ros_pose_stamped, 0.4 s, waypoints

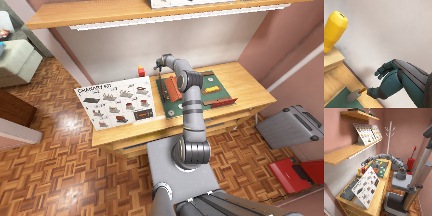R 728 -28 142, 20 1 -98, 98 5 20, 35, tips 13 15 105, 18 63 105, 3 63 105. Base. Head -15 58. Camera 7 141 715, 51 -14 -85, -26 -97 0
pose: {position: {x: 0.7284, y: -0.0280, z: 0.1420}, orientation: {x: 0.686, y: 0.721, z: 0.073, w: 0.068}}
gripper: {position: 0.0350}
thumb: {thumb_x: 0.0127, thumb_y: 0.0151, thumb_z: 0.1047}
index: {index_x: 0.0181, index_y: 0.0626, index_z: 0.1051}
middle: {middle_x: 0.0034, middle_y: 0.0629, middle_z: 0.1050}
base: {forward: 0.0000, left: 0.0000, turn_left: 0.000}
head: {pan: -0.261, tilt: 1.011}

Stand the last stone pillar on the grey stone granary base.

pose: {position: {x: 0.7334, y: -0.0321, z: 0.0564}, orientation: {x: 0.691, y: 0.715, z: 0.075, w: 0.074}}
gripper: {position: 0.0349}
thumb: {thumb_x: 0.0126, thumb_y: 0.0146, thumb_z: 0.1046}
index: {index_x: 0.0181, index_y: 0.0624, index_z: 0.1051}
middle: {middle_x: 0.0034, middle_y: 0.0635, middle_z: 0.1050}
base: {forward: 0.0000, left: -0.0001, turn_left: 0.000}
